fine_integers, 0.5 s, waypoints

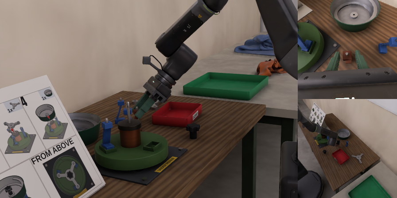R 608 -96 73, 59 38 -71, 54 -84 0, 40. Base. Camera 174 1063 465, 31 -91 -27, -95 -31 -6
60756,-9644,7254,-26079,-7679,-10789,4014,0,0,0

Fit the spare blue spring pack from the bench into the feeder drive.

59230,-10650,10158,-26082,-7674,-10778,4046,-2,16,1
